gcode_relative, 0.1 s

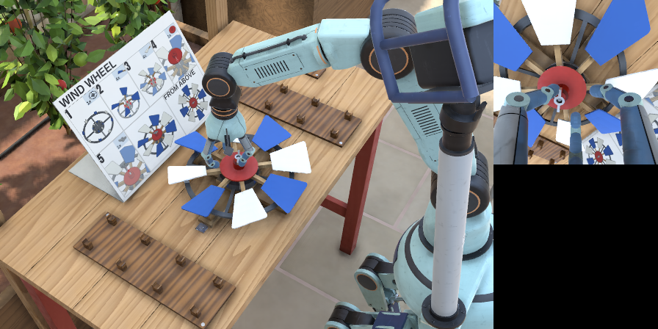R 461 162 109, 0 0 -100, 99 16 0, 53, tips 0 -36 147, 29 17 146, -29 17 146. Base. Camera -113 916 1157, 37 -54 -75, -84 -55 -2

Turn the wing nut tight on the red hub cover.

G91 G1 X5.5 Y2.1 Z0.1 A-0.1 B0.0 C5.2 S52.4
